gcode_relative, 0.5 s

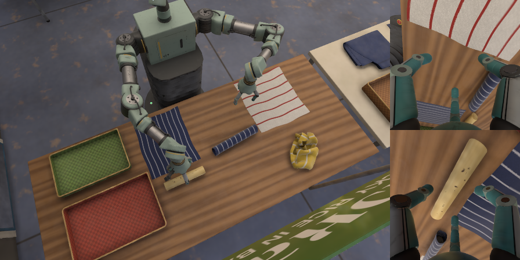R 708 -203 76, 20 0 -98, -98 -1 -20, 88, tips 0 -55 147, 44 25 147, -44 25 147. L 463 264 119, 0 0 -100, 65 76 0, 99, tips 0 58 147, 50 -29 147, -50 -29 147. Base. Camera 933 -242 1203, -34 16 -93, 41 91 1

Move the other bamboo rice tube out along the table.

T1 G91 G1 X3.8 Y0.9 Z-22.2 A0.0 B0.0 C0.0 S91.9
T1 M100 (thumb) 0.0 -1.3 -1.0
T1 M100 (index) 5.0 3.3 -0.2
T1 M100 (middle) -5.1 3.3 -0.3
T2 G91 G1 X0.0 Y0.0 Z0.0 A0.0 B0.0 C0.0 S100.0
